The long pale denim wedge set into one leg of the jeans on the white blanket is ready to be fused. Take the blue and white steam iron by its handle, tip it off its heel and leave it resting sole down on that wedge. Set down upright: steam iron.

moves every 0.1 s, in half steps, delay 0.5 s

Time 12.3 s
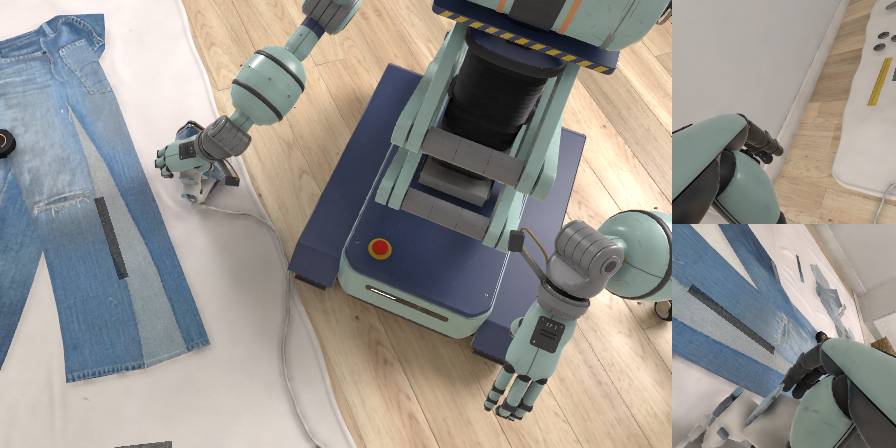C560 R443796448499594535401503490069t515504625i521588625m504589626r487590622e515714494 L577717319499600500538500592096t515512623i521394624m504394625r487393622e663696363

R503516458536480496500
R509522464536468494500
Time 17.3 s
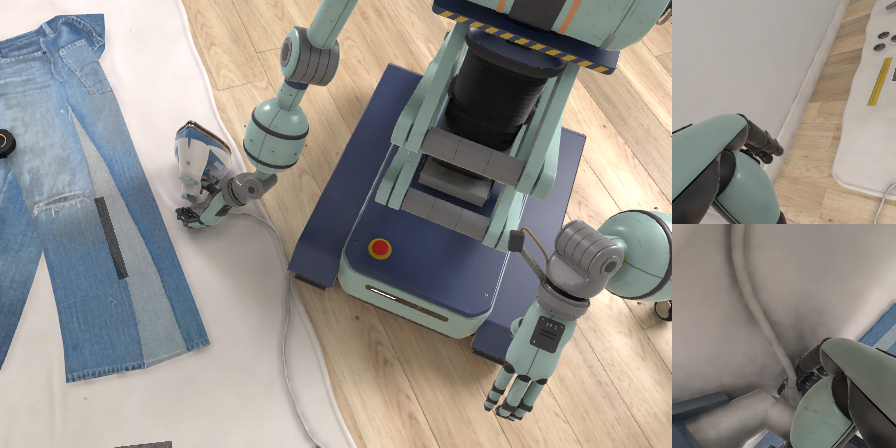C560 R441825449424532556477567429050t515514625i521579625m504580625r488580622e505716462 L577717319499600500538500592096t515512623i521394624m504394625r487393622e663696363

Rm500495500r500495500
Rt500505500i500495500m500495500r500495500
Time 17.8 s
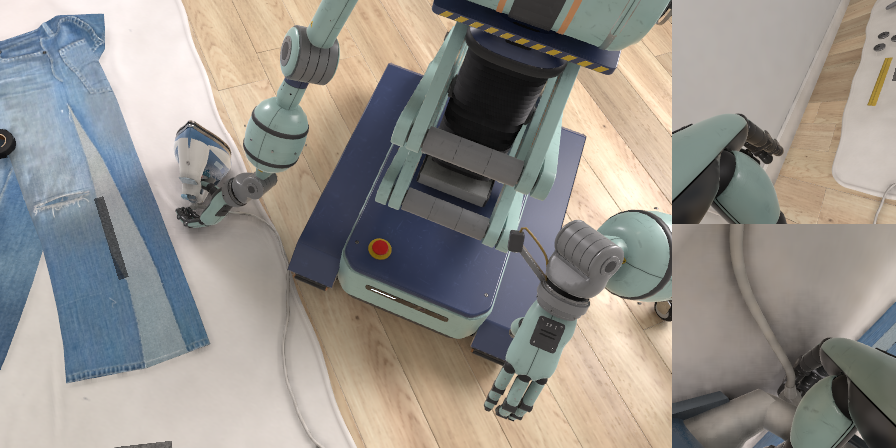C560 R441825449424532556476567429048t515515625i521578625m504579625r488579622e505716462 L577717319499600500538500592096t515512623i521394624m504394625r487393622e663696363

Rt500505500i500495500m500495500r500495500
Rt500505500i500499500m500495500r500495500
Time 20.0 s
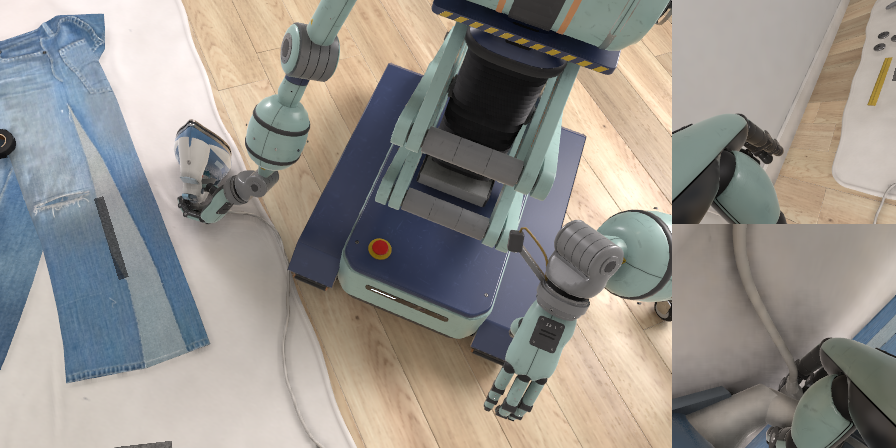C560 R440823450422529555474564428012t516533623i522568625m504551623r488556622e505717464 L576717319500600500538500592096t515512623i521394624m504394625r487393622e663696363

R495464533481510528500
R495464535477516523500
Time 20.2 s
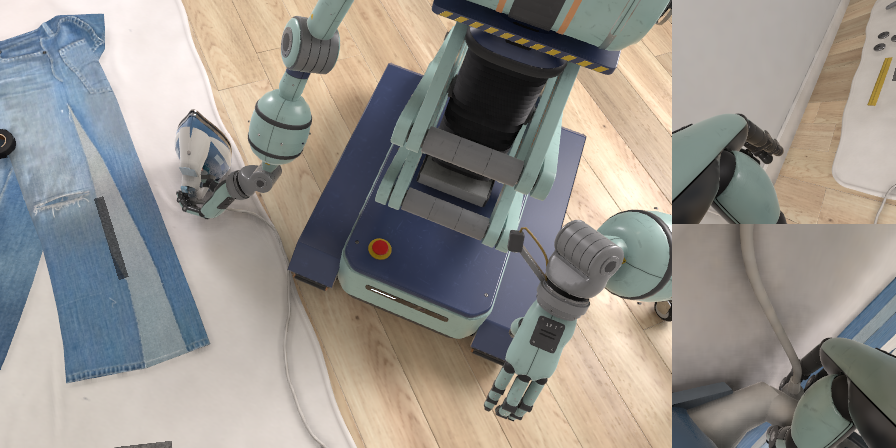C560 R440820451419525552470558425011t516533623i522568625m504549623r488556622e505716469 L576717319500600500538500592096t515512623i521394624m504394625r487393622e663696363

R497468532473518514500
R498472532471518508500
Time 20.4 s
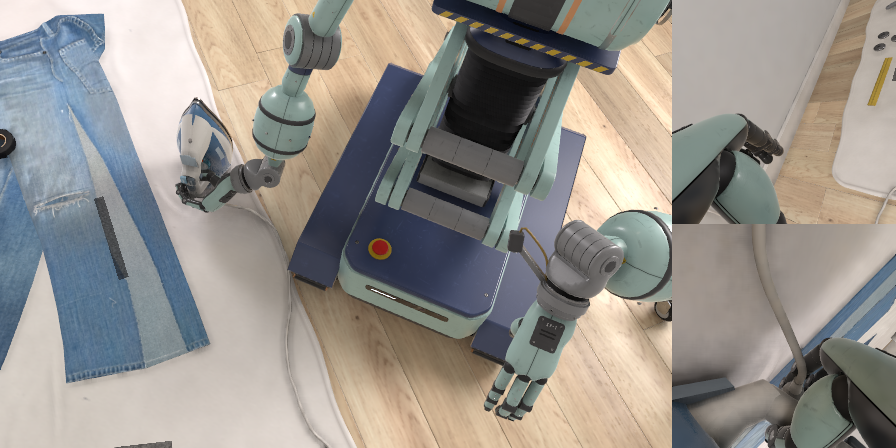C560 R439817454416519550465550421011t518533623i523568625m504549623r488556622e506717471 L576717319500600500538500592096t515512623i521394624m504394625r487393622e663696363

R502476529468518505500t498526489m500497498
R504478528468516503500
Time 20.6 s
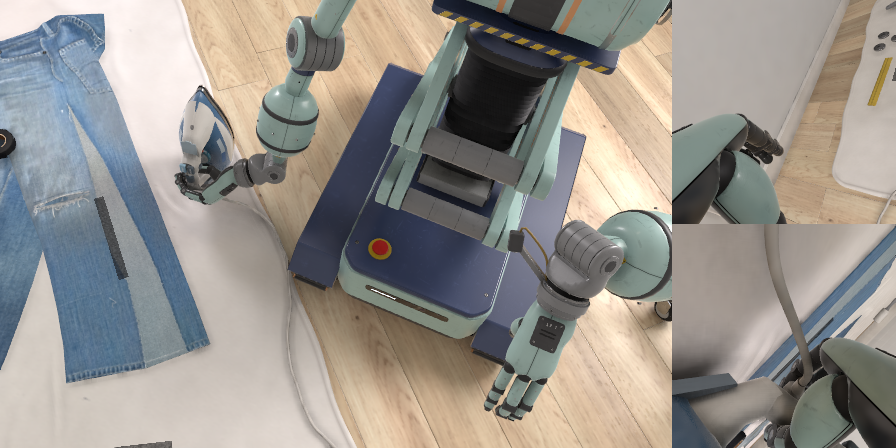C560 R438813457415513551458540419010t519534623i522567624m505549623r488556622e508717470 L576717319500600500538500592096t515512623i521394624m504394625r487393622e663696363

R504480528467516501500
R502482531466516499500
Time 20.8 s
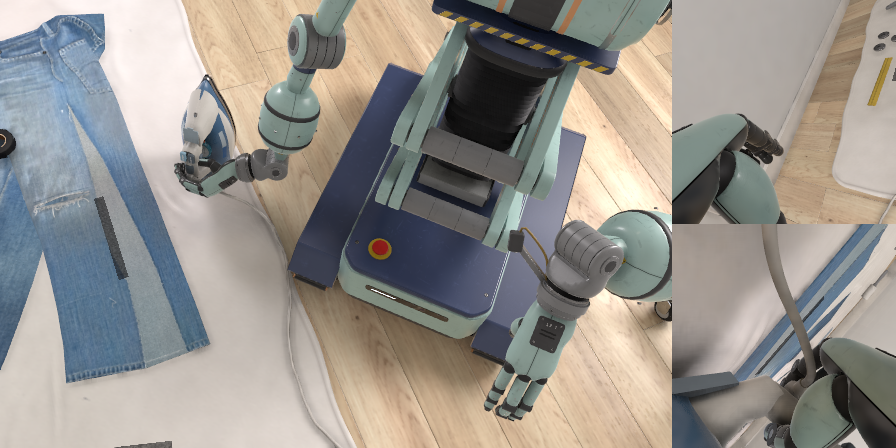C560 R438810461417512555450529419009t519533623i522567624m505549623r488556622e508717472 L576717319500600500538500592096t515512623i521394624m504394625r487393622e663696363

R504486530466516497500
R503488532468514497500t499525489m500499500
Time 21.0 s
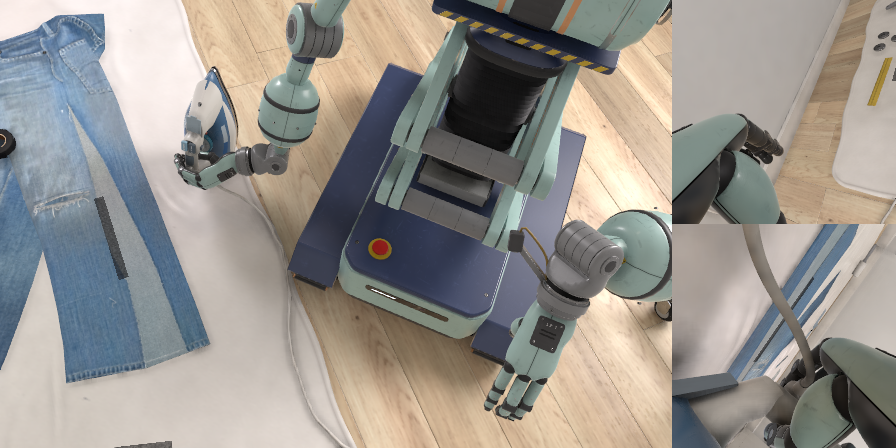C560 R438807464421517558445519419009t519533623i522566624m505549623r488556622e507716478 L577717319499600500538500592096t515512623i521394624m504394625r487393622e663696363

R505492534468514497500
R503494532468514497500
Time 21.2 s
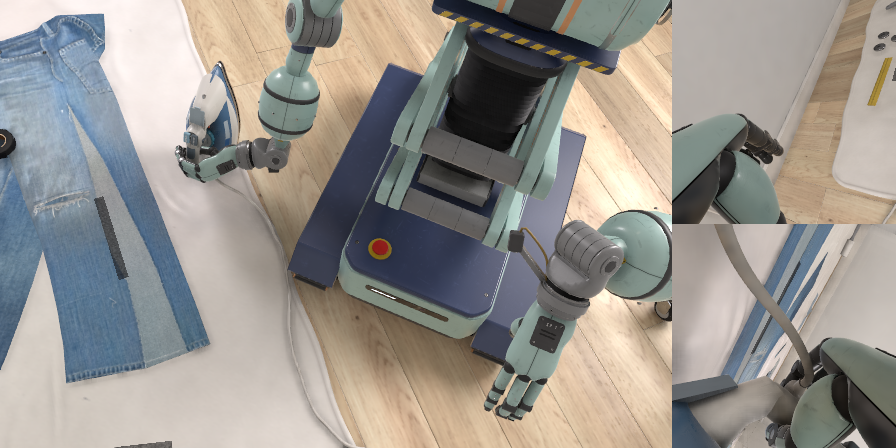C560 R438806467424524560440508420007t518534622i522564624m505548622r488556622e507715483 L577717319500600500538500592096t515512623i521394624m504394625r487393622e663696363

R499488517466510497500t501523491
R494482502464504498500e482478532
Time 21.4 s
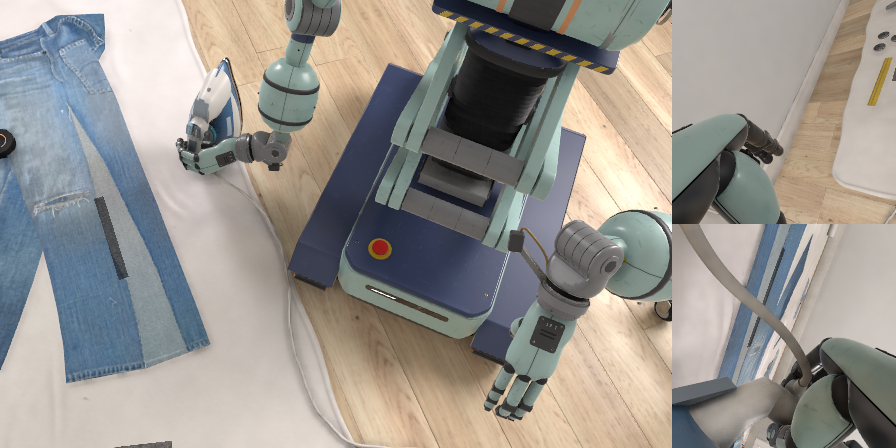C560 R439804470427532561435499424006t517535622i522564624m505548622r488556622e506713489 L577717319499600500538500592096t515512623i521394624m504394625r487393622e663696363

R492472486465496500500e478474531
R489464474465490500500
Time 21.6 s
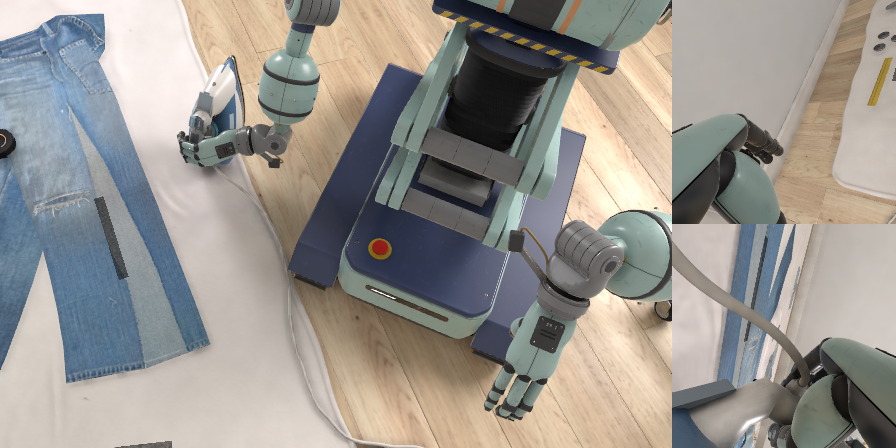C560 R440804473431540560431490428006t515535622i522564624m504548622r488556622e506711493 L577717319499600500538500592096t515512623i521394624m504394625r487393622e663696363

R489460470466486499500t496523489i500488496m500495498r500499500
R492464477470486498500t492519491r500497500
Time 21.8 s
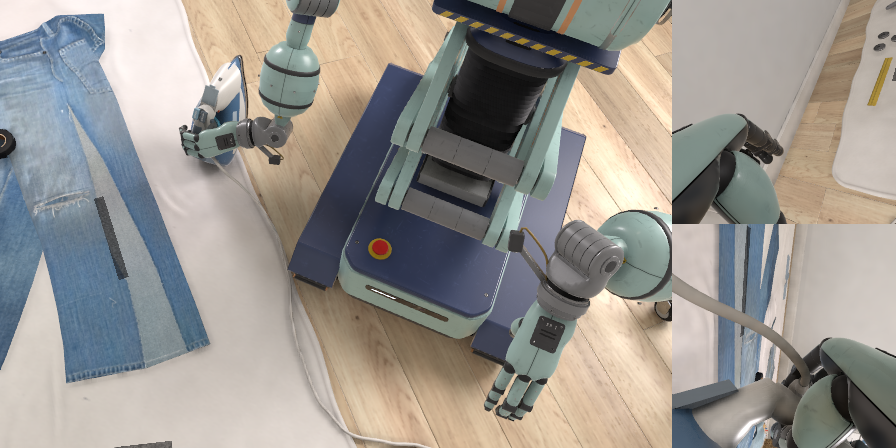C560 R440803477435548558428482433004t514536621i522563623m504548622r488556622e506709498 L577717319499600500538500592096t515512623i521394624m504394625r487393622e663696363

R493470475472484495500
R493474475472484495500
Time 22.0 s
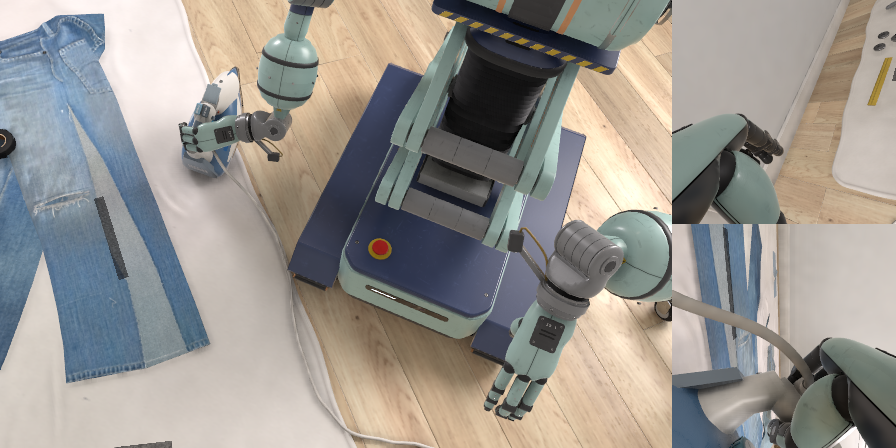C560 R440802476435556551427474437000t521539621i521560623m504548622r488556622e505707501 L576717319500600500538500592096t515512623i521394624m504394625r487393622e663696363

R496478478476484494500t495520491i499488496m501496499r500498500
R497480482478486494500
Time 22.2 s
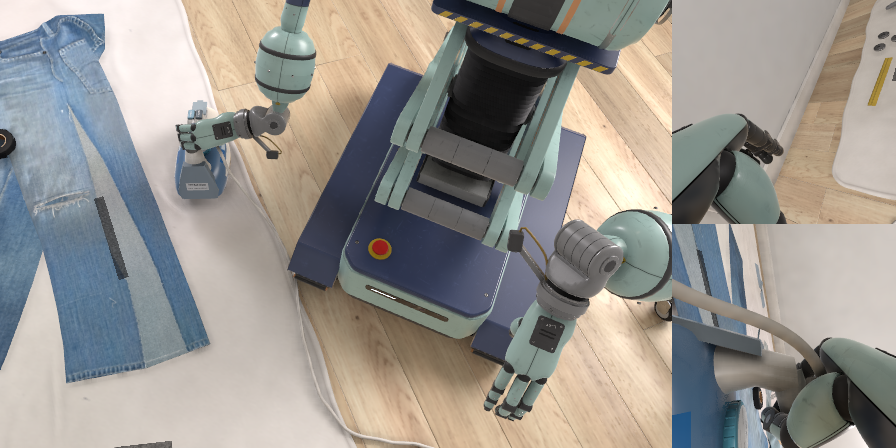C560 R438799472433562540430465438000t528543619i520558622m505547622r488556622e503705504 L576717319500600500538500592096t515512623i521394624m504394625r487393622e663696363

R498482484480486495500
R499486488484488496500
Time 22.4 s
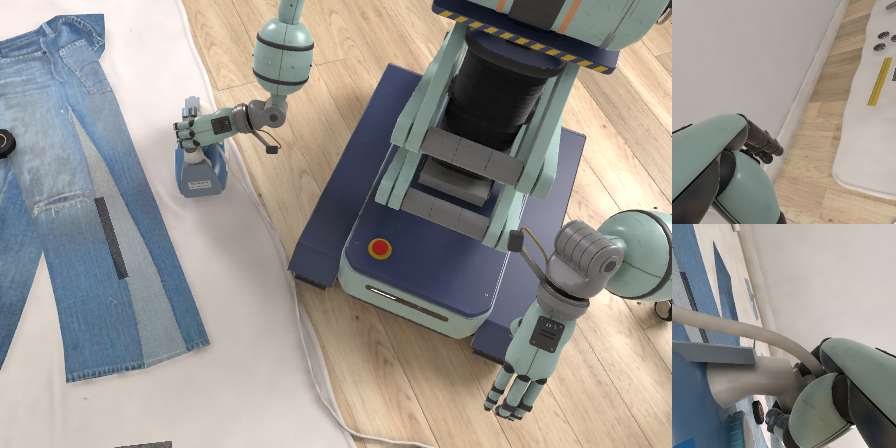C560 R438796470432567530433458439000t524544619i521557622m504545621r487554622e501702508 L576717319500600500538500592096t515512623i521394624m504394625r487393622e663696363

R500490494491494496500
R499492498497498497500
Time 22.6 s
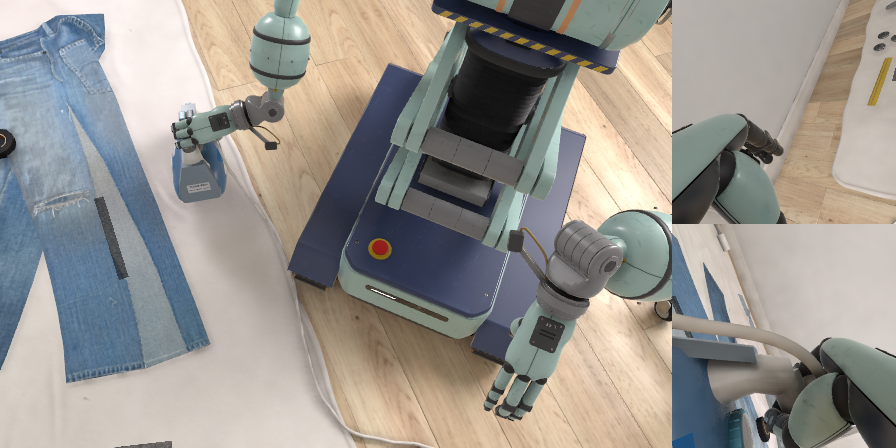C560 R437795466431570519436453439000t525544620i521557622m504545622r488553622e499700509 L576717319500600500538500592096t515512623i521394624m504394625r487393622e663696363

hold
hold
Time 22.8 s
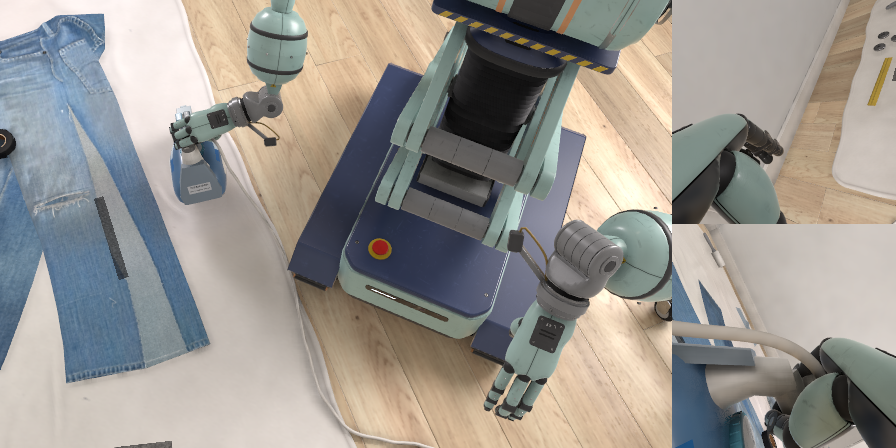C560 R437793464431572510438449440000t523543620i521556622m505546623r488552622e497698510 L576717319500600500538500592096t515512623i521394624m504394625r487393622e663696363

hold
R502494501501500496500
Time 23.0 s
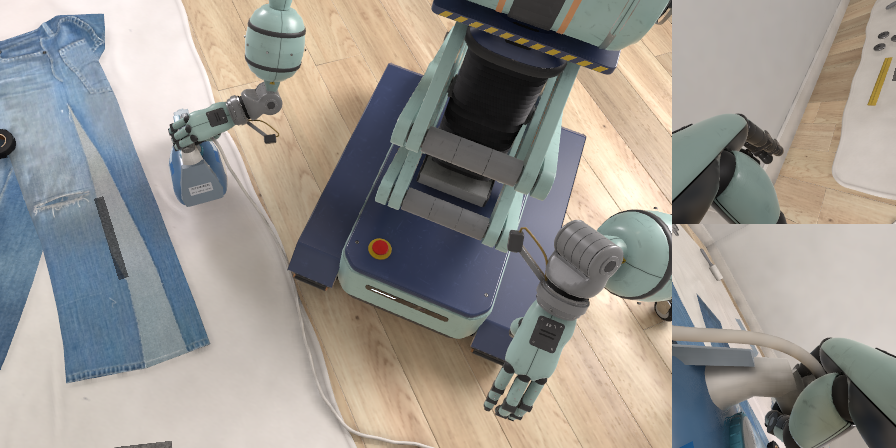C560 R437793463432573503440447440000t523543620i521556622m505546623r488552622e496697511 L576717319500600500538500592096t515512623i521394624m504394625r487393622e663696363

hold
hold
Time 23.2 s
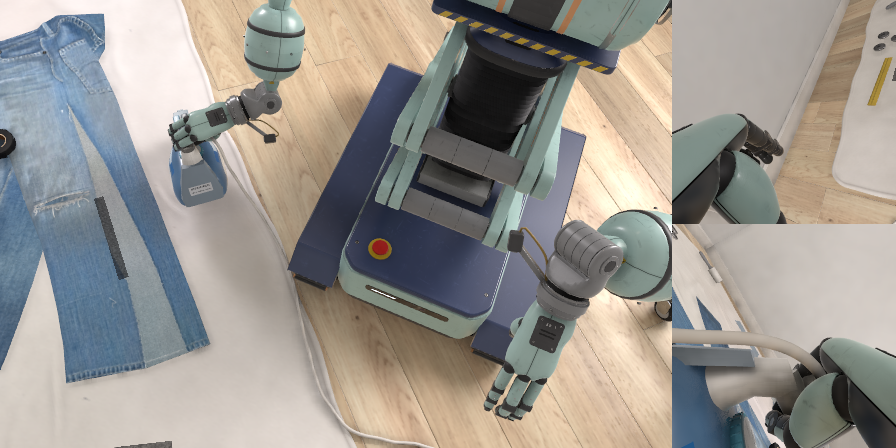C560 R437793462432573503440447440000t523543620i520556622m505546622r488552622e496697511 L576717319500600500538500592096t515512623i521394624m504394625r487393622e663696363

hold
R501496481502498499500
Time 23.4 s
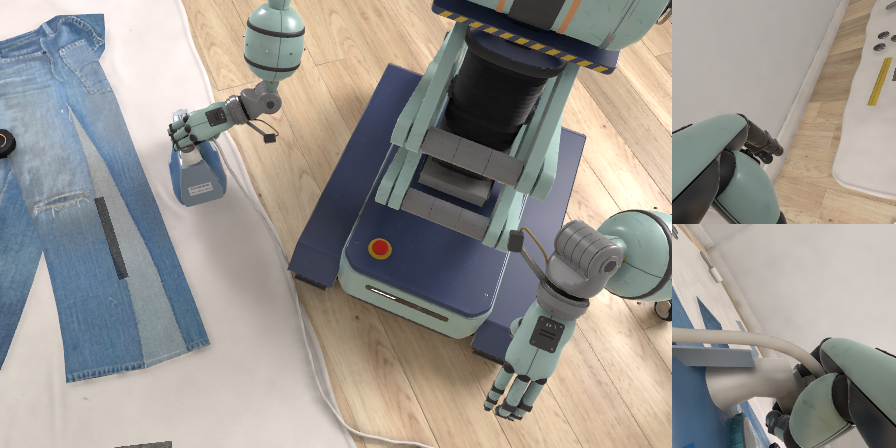C560 R437793462432573503440447440000t522543620i520556622m505546622r488552622e496697511 L576717319500600500538500592096t515512623i521394624m504394625r487393622e663696363

R500500463505496503500
R501504444505494505500
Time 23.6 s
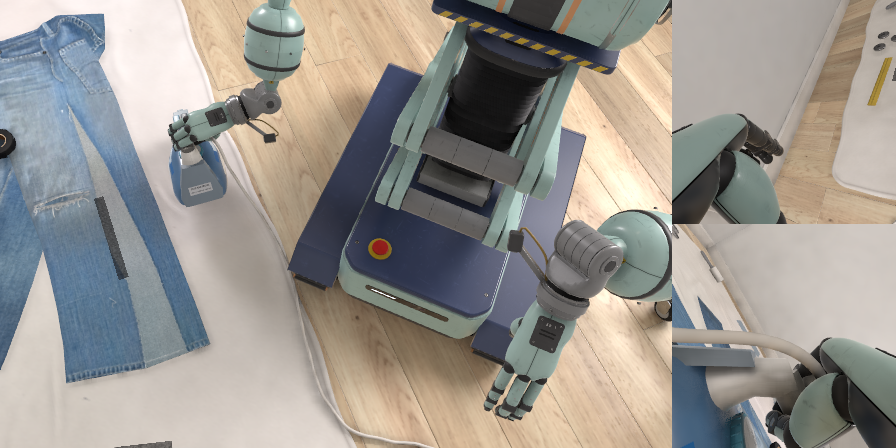C560 R437793463433574503440448440000t522543620i520556622m505546622r488552622e496697511 L576717319500600500538500592096t515512623i521394624m504394625r487393622e663696363

R500506434507494504500
R501510423510492506500
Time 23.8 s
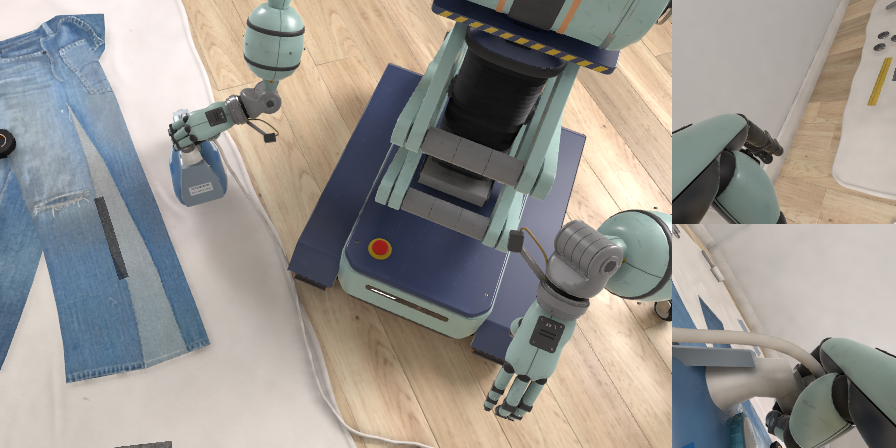C560 R437793463433574503440448440000t522543620i520556622m505546622r488552622e496696511 L576717319500600500538500592096t515512623i521394624m504394625r487393622e663696363

R499514415512492507500
R501516416512492507500
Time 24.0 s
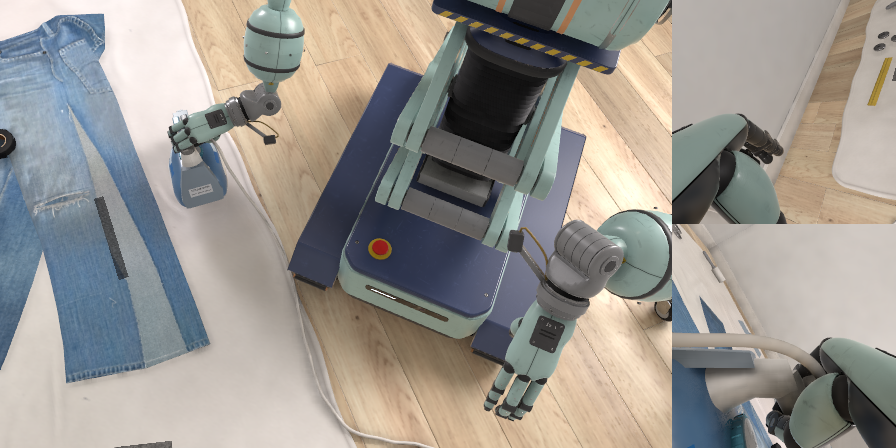C560 R437793460432573503441448439000t522543620i520556622m505546622r488552622e496697510 L576717319500600500538500592096t515512623i521394624m504394625r487393622e663696363

R500514419510492507500
R501514429510492506500
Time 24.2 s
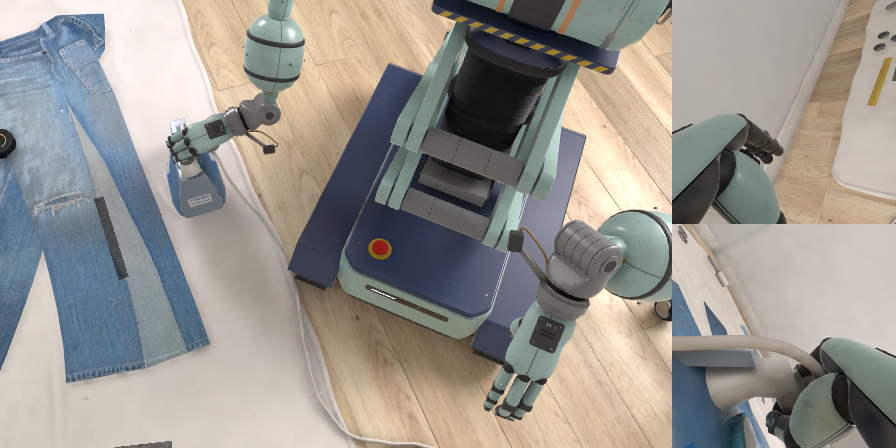C560 R437795454430572503443448437000t522543620i520556622m505546622r488552622e496700507 L576717319500600500538500592096t515512623i521394624m504394625r487393622e663696363

R499514436508494506500
R499512446507494504500
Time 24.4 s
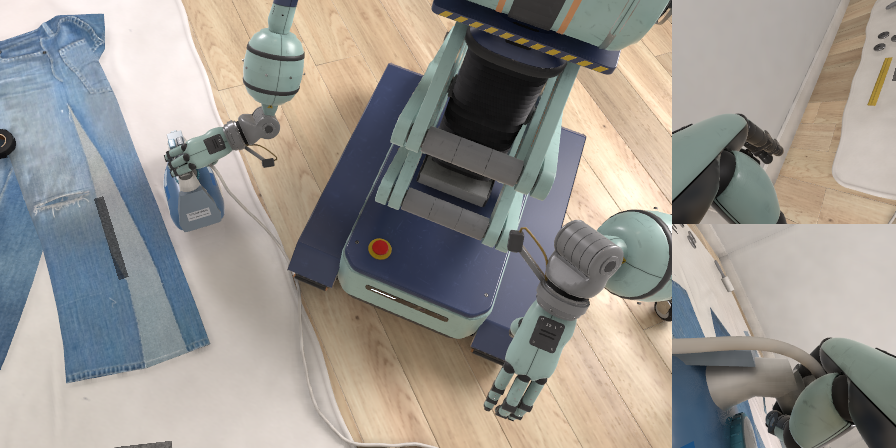C560 R436796446428569504447449433000t522543620i520556622m505546622r488552622e497703502 L576717319500600500538500592096t515512623i521394624m504394625r487393622e663696363

R501512452507496502500
R502514464507496502500
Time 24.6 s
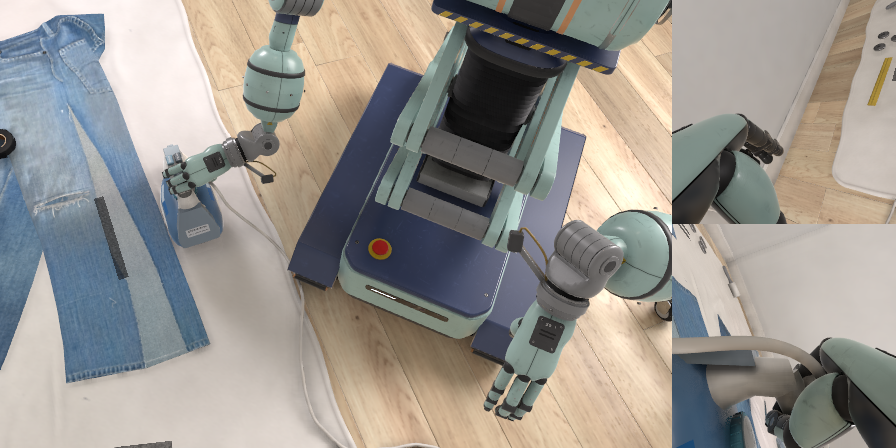C560 R436799437426567505450450430000t523543620i520556622m505546622r488552622e498707495 L576717319500600500538500592096t515512623i521394624m504394625r487393622e663696363

R502516477
R501514489
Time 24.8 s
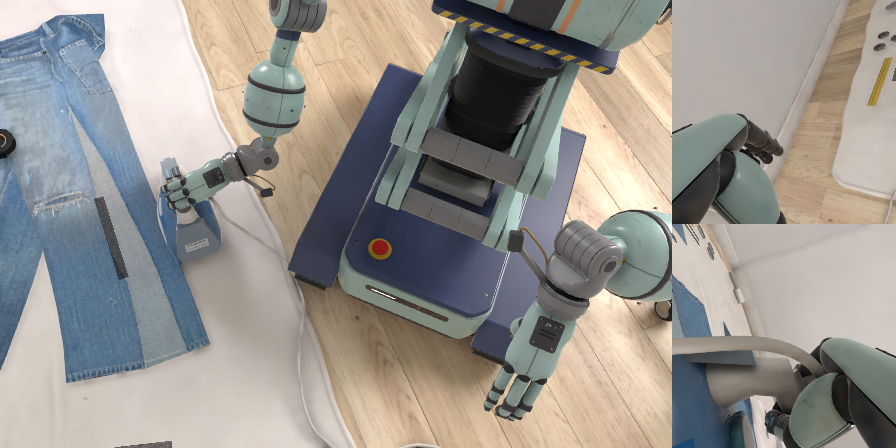C560 R436801430424564506453451427000t524543620i520556622m505546622r488552622e499710488 L576717319500600500538500592096t515512623i521394624m504394625r487393622e663696363

R501510496
R502504499
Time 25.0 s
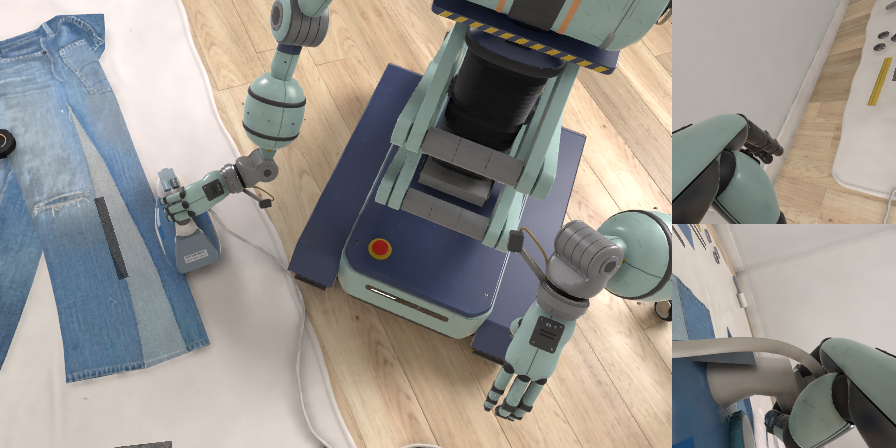C560 R435803424422562506456451425000t524543620i520556622m505545622r488552622e500713481 L576717319500600500538500592096t515512623i521394624m504394625r487393622e663696363

Ri500488496m500494497r500499500
hold
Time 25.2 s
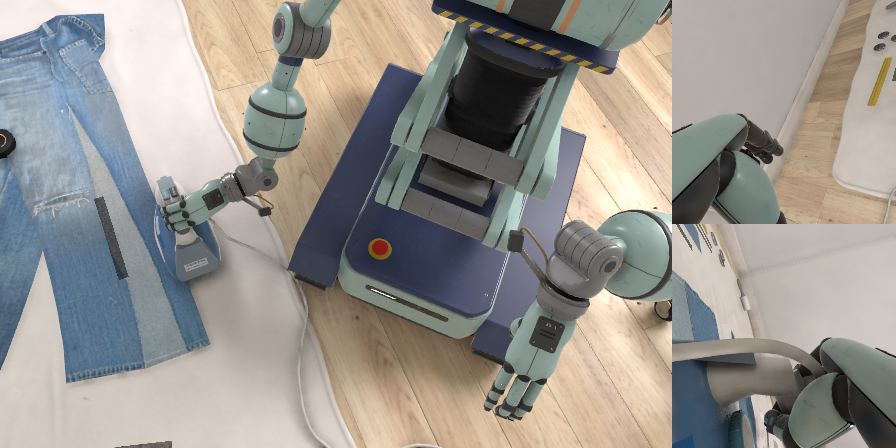C560 R435805421421561506457452423000t524543620i520556622m505546622r488552622e501714475 L576717319500600500538500592096t515512623i521394624m504394625r487393622e663696363

hold
R501504502t498520491i500488496
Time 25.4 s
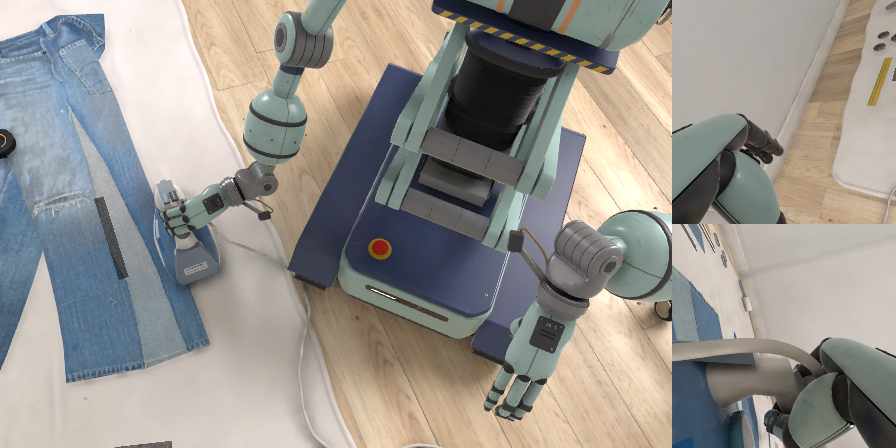C560 R435807420421561506457452423000t524543620i520556622m505546623r488552622e502715470 L576717319500600500538500592096t515512623i521394624m504394625r487393622e663696363

R500504500502500491500t496512495i500494498m499500500r500505500
R501504502500498484500t493495501i500504501m500512502r500511500
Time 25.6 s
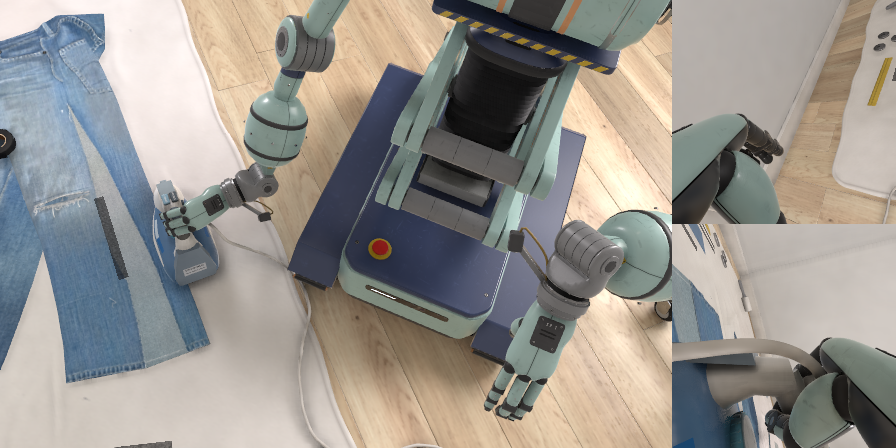C560 R435807420421561506457452423000t523544620i520556622m505546623r488552622e503715468 L577717319499600500538500592096t515512623i521394624m504394625r487393622e663696363

R503504503500498477500t492483504i500511503m499521504r500514500
R502504501499498473500t493479504i501510502m499518502r500509499
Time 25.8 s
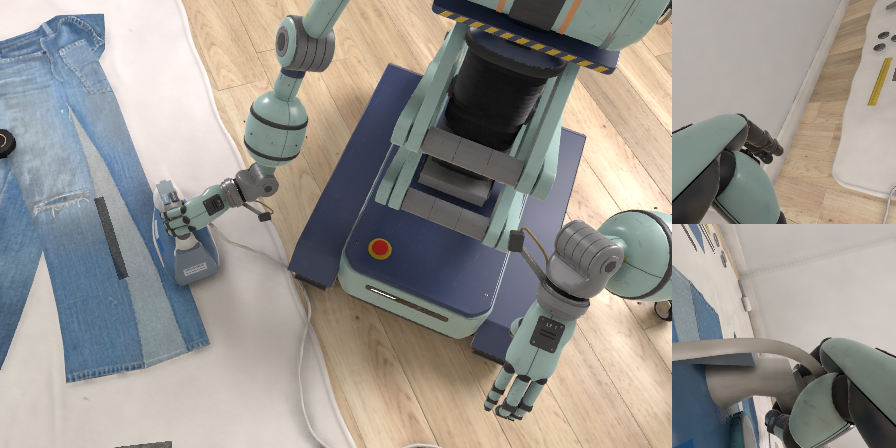C560 R435807420421561506457452424000t523543620i520556622m505546622r488551622e503715468 L577717319499600500538500592096t515512623i521394624m504394625r487393622e663696363

R500502500497500468500t495482503i501506501m499513500r500509500
R499500502494500464500t497489501i501503501m500505500
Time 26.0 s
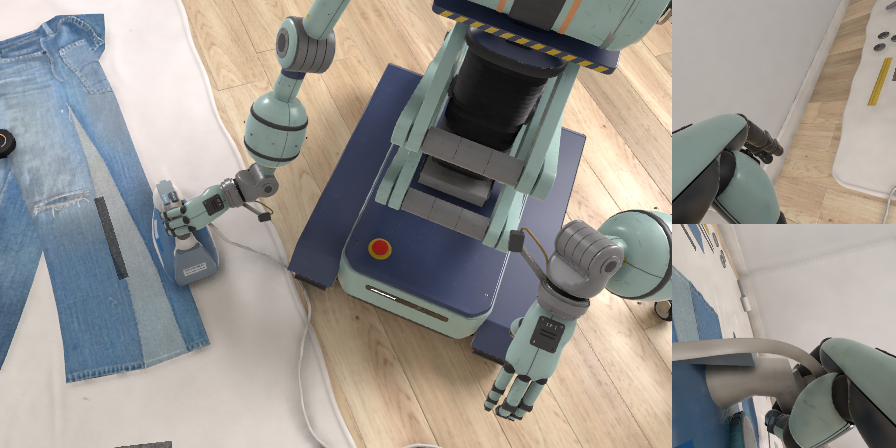C560 R435807420421561505457451424000t523543620i521557623m505546622r488551622e503716468 L577717319499600500538500592096t515512623i521394624m504394625r487393622e663696363

R501500502494500462500t498494500i501501500m500502500
R502502501496502462500
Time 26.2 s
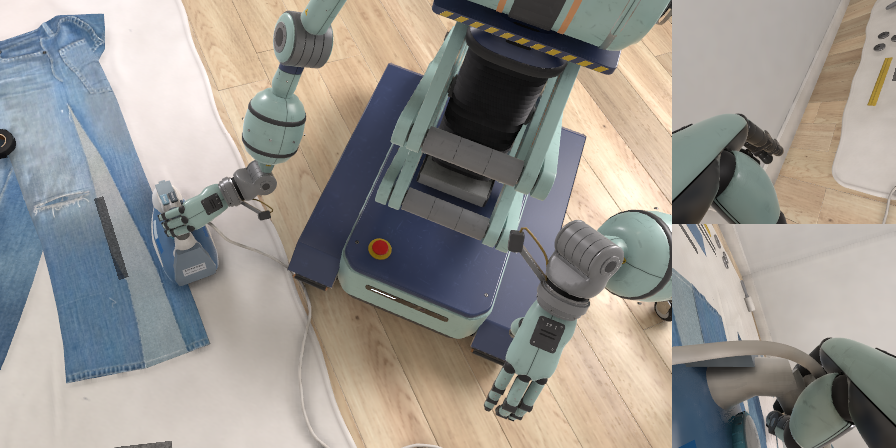C560 R435808420425566504455453424001t520541621i520562624m505553624r487559622e502715470 L577717319499600500538500592096t515512623i521394624m504394625r487393622e663696363

R504502501496504464500t501498500
R505500503495506466500t503500500i499499500r500499500
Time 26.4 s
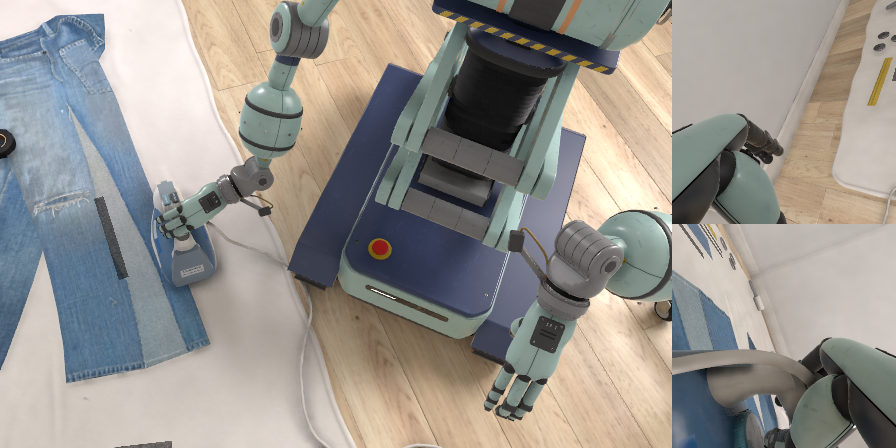C560 R436809420431572503451457424027t516526624i521570625m504566626r487565621e500714475 L577717319499600500538500592096t515512623i521394624m504394625r487393622e663696363

R504500501494506471500t504508499i499495499m500498499
R502500501495504474500t504516497i499491498m500496499r500500499
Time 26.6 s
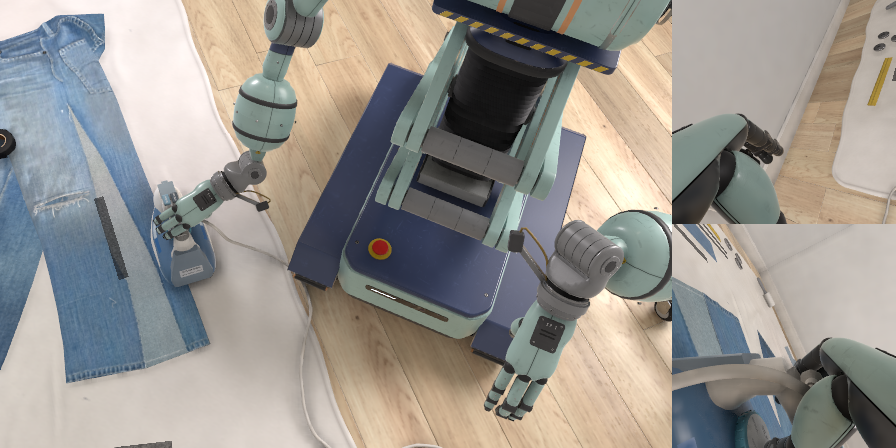C560 R436809420441581502446462425035t513521625i521572626m504570625r487569622e497712480 L577717319499600500538500592096t515512623i521394624m504394625r487393622e663696363

R502500501497504476500t503518496i500491498m500495499r500501500
R501500502498504480500t500496501i500503501m500502501
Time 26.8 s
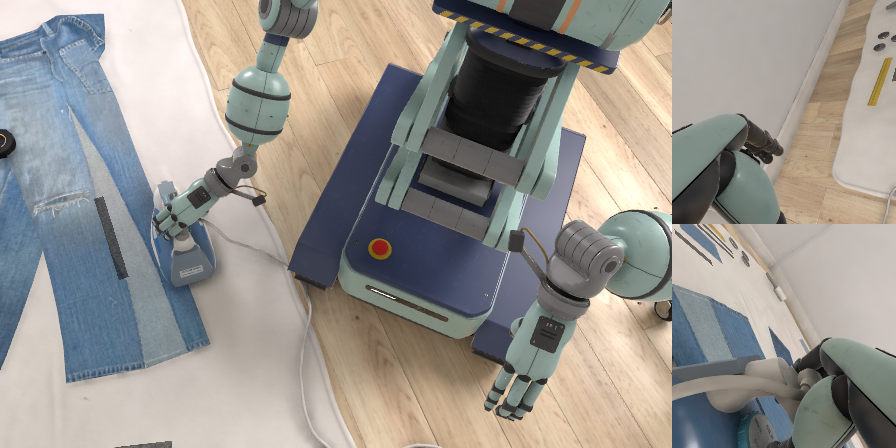C560 R437810420452588501440469426035t512520624i522571626m504570625r487570622e495709483 L577717319499600500538500592096t515512623i521394624m504394625r487393622e663696363

R502500501498504484500i500507502
Ri500507502
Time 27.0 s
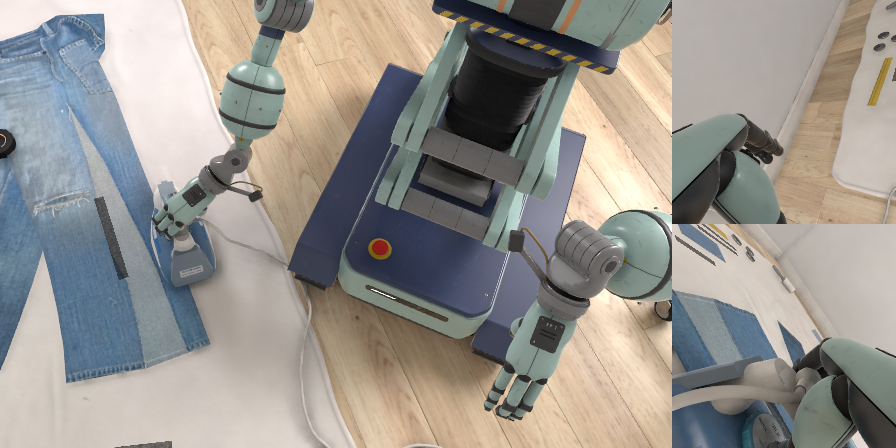C560 R438810420463593501435475428034t513521624i521571626m504570625r487569622e493708486 L577717319499600500538500592096t515512623i521394624m504394625r487393622e663696363

Ri500503500m500501500
Ri500499500
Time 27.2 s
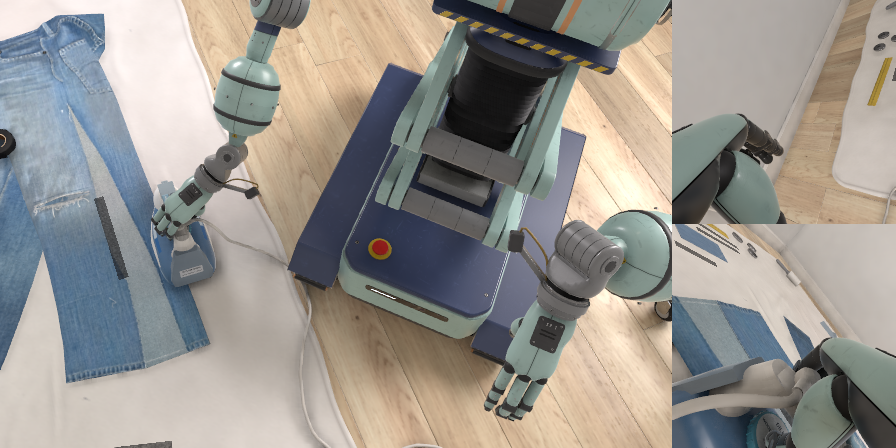C560 R438810420472596500433480429019t515532622i521565624m504567624r487569621e491706487 L577717319499600500538500592096t515512623i521394624m504394625r487393622e663696363

R500498500500500500500
Ri500499500
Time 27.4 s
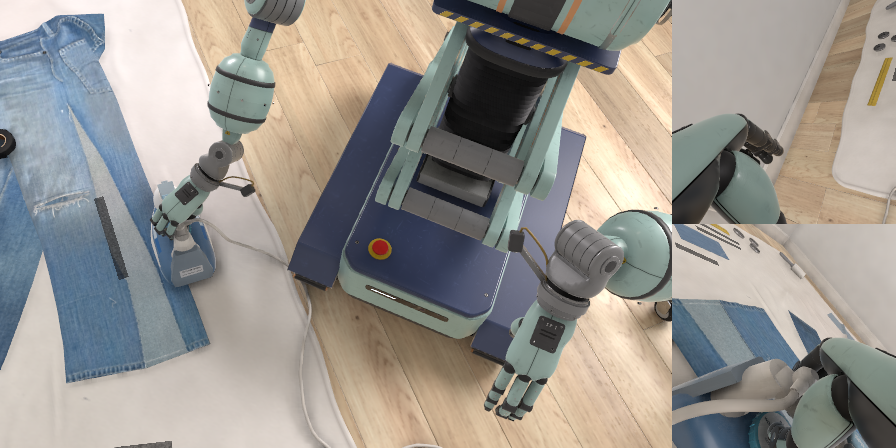C560 R439811420479598500430485430021t516531623i521566625m504567625r487570622e489705487 L577717319499600500538500592096t515512623i521394624m504394625r487393622e663696363

hold
hold
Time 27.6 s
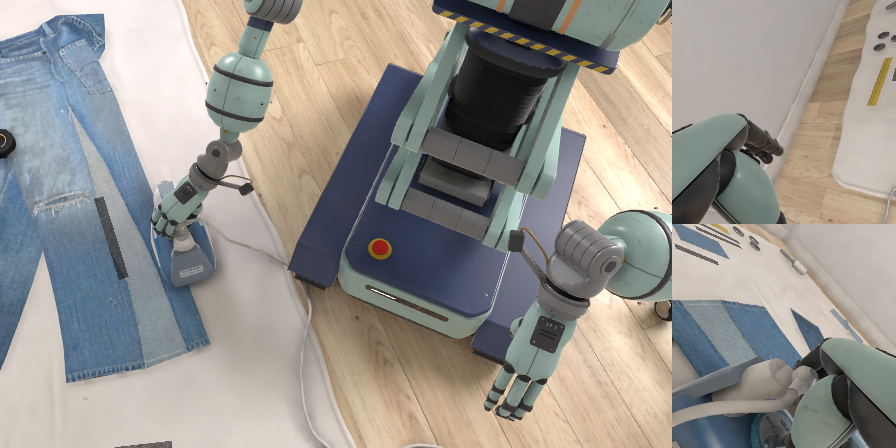C560 R439811420481598499429486431030t515525624i521571626m504569625r487570622e488704487 L577717319499600500538500592096t515512623i521394624m504394625r487393622e663696363

hold
R501500502
hold
R501500502
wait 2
Rt500501500i500497500m500498500r500498500
Rt500504500i500494500m500495500r500495500
Ri500494500m500495500r500495500
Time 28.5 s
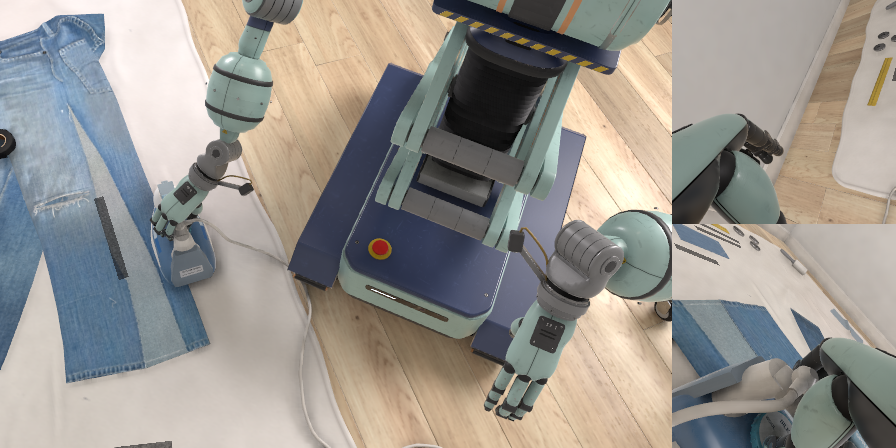C560 R439811420481598500429486431030t515524624i521570626m504569625r487570622e488704487 L577717319499600500538500592096t515512623i521394624m504394625r487393622e663696363

Rt500504501i500498500m500495500r500495500
Rt500503500m500495500r500495500
Rt500504500m500495500r500495500
Rt500505500m500495500r500495500
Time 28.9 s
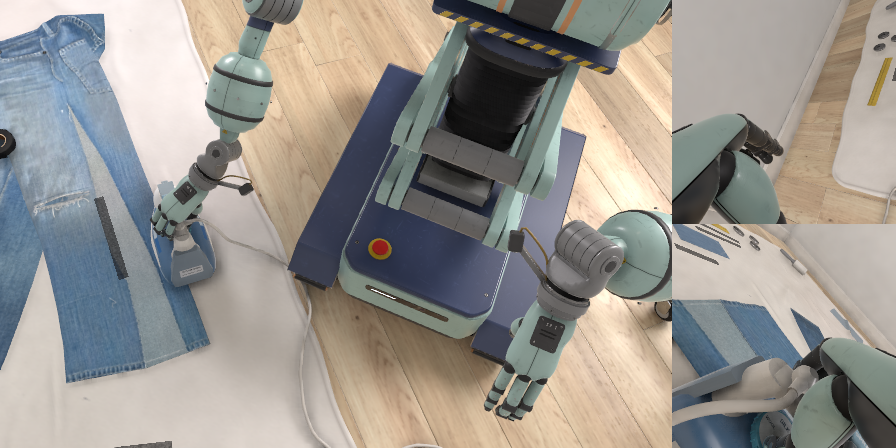C560 R439811420481598500429486431028t515525624i521568626m504568625r487569622e488704487 L577717319499600500538500592096t515512623i521394624m504394625r487393622e663696363

Rt500504500m500495500r500494500
Rt500504500m500495500r500494500
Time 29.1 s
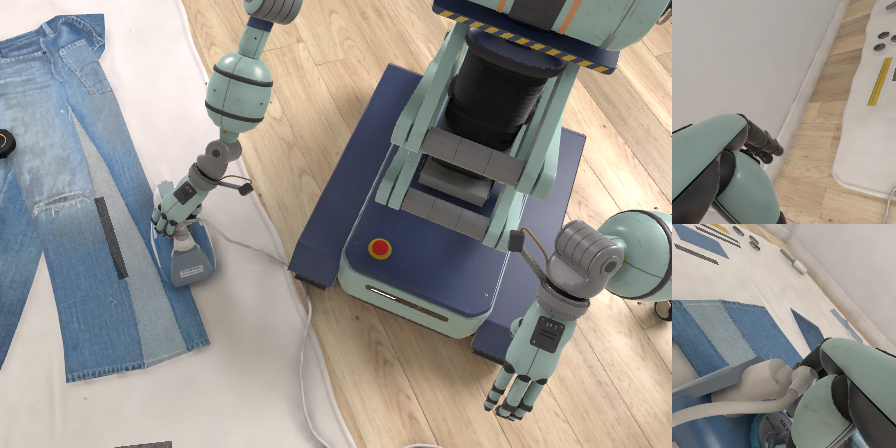C560 R439811420481598500429486431022t515528624i521565626m504565625r487565622e488704487 L577717319499600500538500592096t515512623i521394624m504394625r487393622e663696363

Rt500505500m500495500r500494500
Rm500495500r500495500
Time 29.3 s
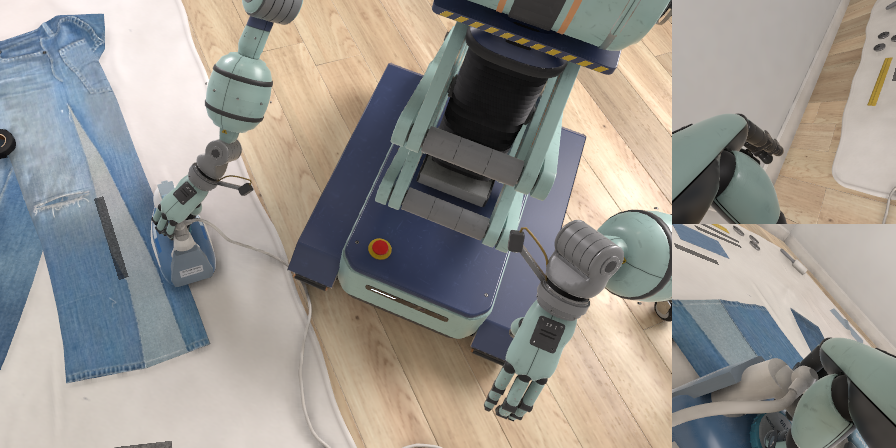C560 R439811420481598500429486431019t515529624i521565626m504561625r487562622e487704487 L577717319499600500538500592096t515512623i521394624m504394625r487393622e663696363

Rt500505500m500496500
Rt500505500
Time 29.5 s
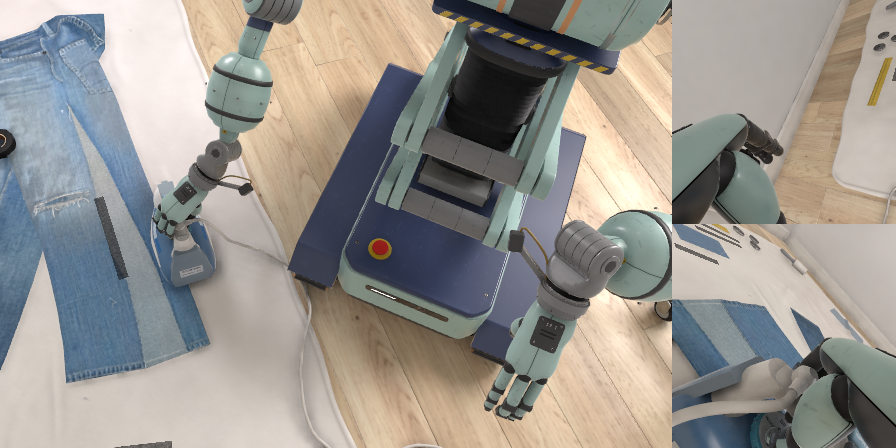C560 R439811420481598500429486431014t515532624i521565626m504558625r487559622e487704487 L577717319499600500538500592096t515512623i521394624m504394625r487393622e663696363

Rt500505500
R500496500500500500500t500506498i500494499m500498499
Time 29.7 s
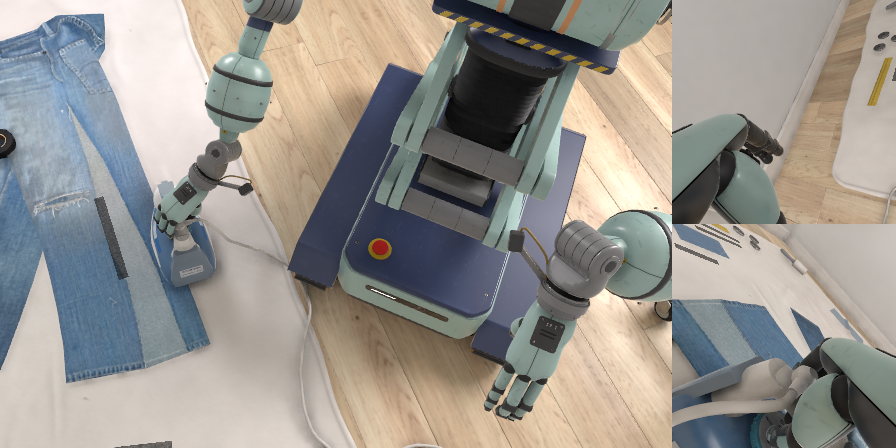C560 R439811420481598500429486431011t515535624i521565626m504555625r487555622e487704487 L577717319499600500538500592096t515512623i521394624m504394625r487393622e663696363

R498482499t502518492i500486496m500494497
R492468494t504529484i499480493m501491495
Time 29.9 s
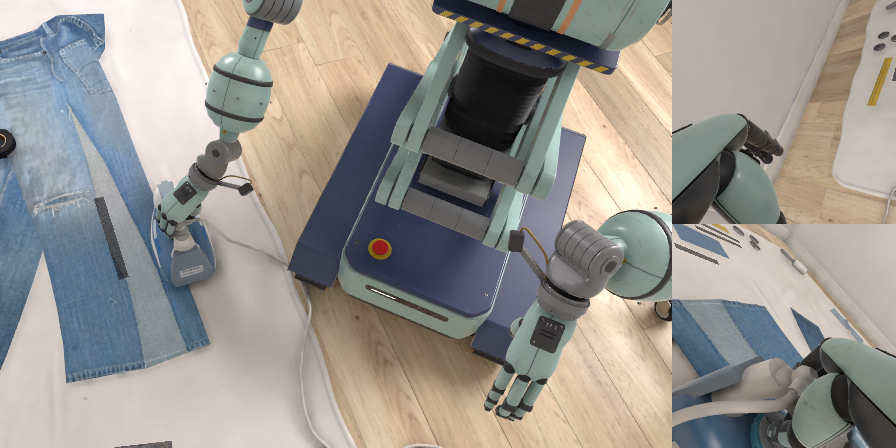C560 R439811420481598500429486431006t515538625i521565626m504552626r487552622e487704487 L577717319499600500538500592096t515512623i521394624m504394625r487393622e663696363

R479456483500498500500t503530483i499482493m501492495
R465452470500496500500t502526485i499484494
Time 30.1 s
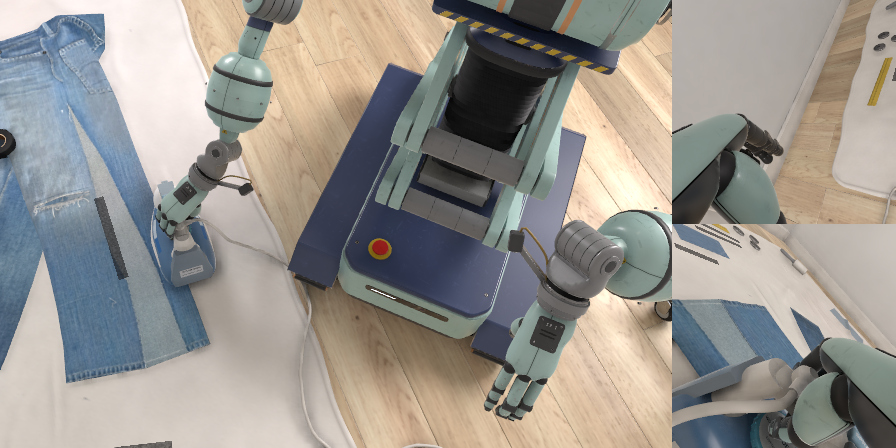C560 R439811420481598500429486431003t515540625i521566626m504551626r487551622e487704487 L577717319499600500538500592096t515512623i521394624m504394625r487393622e663696363

R451458460498496501500t502524486
R445476451498494501500
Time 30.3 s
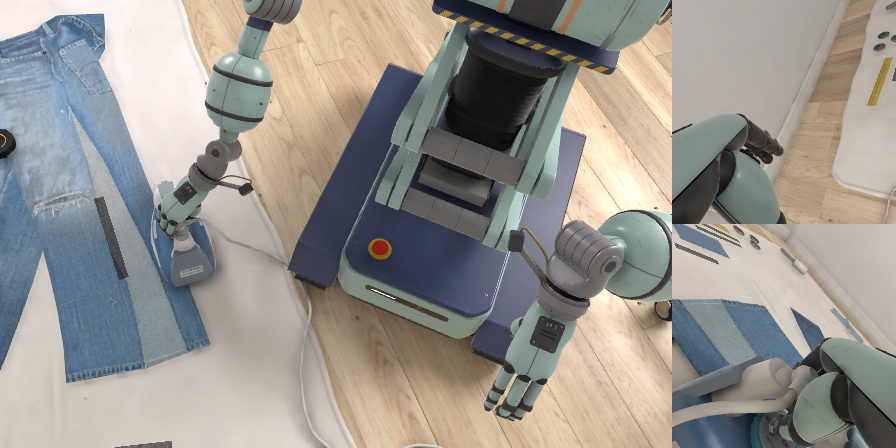C560 R439811420481598500429486431000t515542624i521564626m504550625r487551622e487704487 L577717319499600500538500592096t515512623i521394624m504394625r487393622e663696363

R445490451500494500500
R450498456500496500500
